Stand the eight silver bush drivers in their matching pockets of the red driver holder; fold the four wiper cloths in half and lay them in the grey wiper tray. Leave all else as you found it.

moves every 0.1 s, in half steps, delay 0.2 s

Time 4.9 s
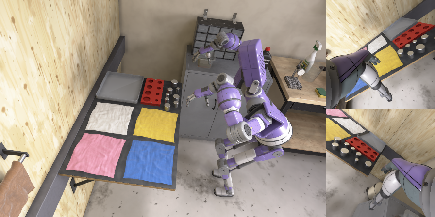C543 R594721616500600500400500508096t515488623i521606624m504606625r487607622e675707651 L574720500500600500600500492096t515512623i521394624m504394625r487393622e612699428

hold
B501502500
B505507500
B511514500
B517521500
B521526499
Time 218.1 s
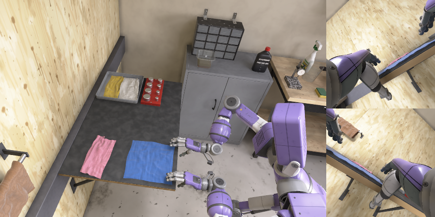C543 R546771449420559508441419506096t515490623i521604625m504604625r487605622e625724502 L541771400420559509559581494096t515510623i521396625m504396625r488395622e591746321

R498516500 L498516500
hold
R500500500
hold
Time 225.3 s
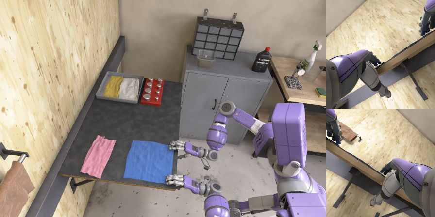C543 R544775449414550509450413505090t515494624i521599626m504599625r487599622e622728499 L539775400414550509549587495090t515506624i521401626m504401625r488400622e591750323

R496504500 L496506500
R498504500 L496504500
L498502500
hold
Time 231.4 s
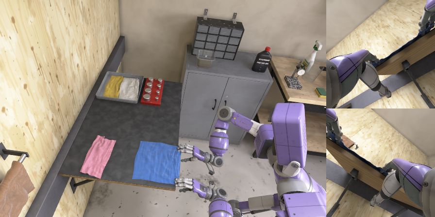C543 R555779448407535509465406504090t515495624i522599625m504600626r487600622e622737498 L549779399407536509536593496090t515505624i521401626m504400625r488400622e596760323

R510506499500500502500 L510508499e514520495
Ri499494501 Le510514495
R502506500 L504506500i500504500
Ri499499500m500497500 Lm500507500
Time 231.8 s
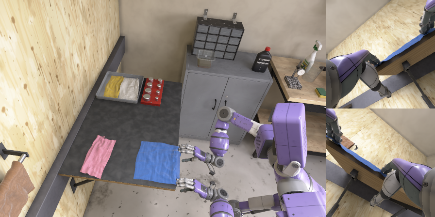C543 R557780448406534509466406504086t515495624i521595627m504595625r487600622e622738497 L551779399407535509534594496087t515505624i521403626m504403625r488400622e598763322

Ri499501499m500501500 L498504500500500500500i500501500m500506500
Ri500502499m500506500 Li500499500m500505500
Ri500503499m500506500 Li500498500m500504500
Rm500506500 Li500497500
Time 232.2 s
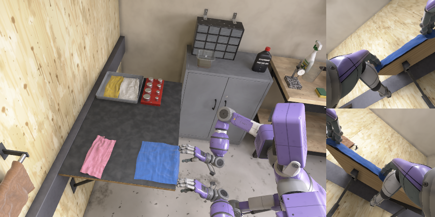C543 R556780448406534509466406504085t515494624i521595626m504594626r487600622e622738497 L551779399406534509534594496086t515506624i521405626m504404625r488400622e598763322

Ri500503500m500507500 Lm500503500
R498498500 L496502500i499497499
R496494500t500503500i500498500m500499500r500498500 L496500500t500497500i500501499m500506500r500502500
R494492500t500505500m500496500r500496500 L494496500500500500500t500495500i500503499r500505500
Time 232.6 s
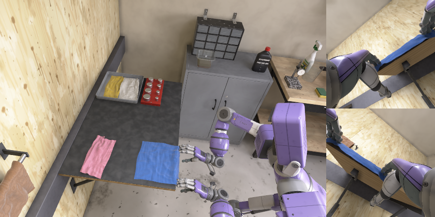C543 R557780448406534509466406504088t515494624i521599626m504595626r487600622e622738497 L551780399407534509534594496088t515506624i521402626m504403625r488400622e598763322

R492490502500500502500t500505500m500496500 L492492502t500495500i500505500
R492488502t500505500i500497500m500495500r500496500 L492490502t500495500i500506500m500506500r500505500
R492486502502500502500t500505500i500497500m500495500r500496500 L492490500500500502500t500495500i500507500m500505500r500505500
R492484502t500505500i500497500m500495500r500496500 L490488499t500495500i500506500m500505501r500505500
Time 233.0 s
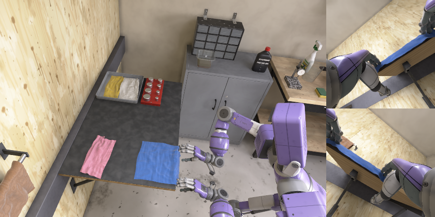C543 R556778448406533509467406504077t515500624i521595626m504588625r487596622e622737498 L551778399406534509534594496077t515500624i521407625m504409625r488405622e598763322

R492484500t500505500i500497500m500495500r500496500 L492486502t500495500i500506500m500505500r500505500
R494482500t500505500i500497500m500496501r500496500 L494484502t500495500i500506500m500505500r500505500
R494482500500500502500t500504500i500497500m500496501r500496500 L494482500t500495500i500506500m500505500r500505500
R494484502t500504500i500497500r500496500 L494482500t500495500i500506500m500505500r500505500
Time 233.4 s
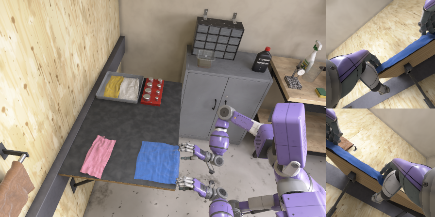C543 R554775448406532510468405503065t515506624i521591626m504580625r487591622e622735498 L549775400406533509533594496064t515494624i521415625m504415625r488411622e597761322

R496484500t500504500i500497500m500495500r500496500 L496482500502502502500t500495500i500505500m500505500r500505500
R498484500t500504500i500497500m500495500r500496500 L498486500t500495500i500505500m500505500r500505500e494488500
R496484500t500504500i500497500m500495500r500495500 L498486500t500496500i500505500m500505500r500505500
R496486502500500502500t500504500i500497500m500495500r500495500 L498486502t500496500i500505500m500505500r500505500
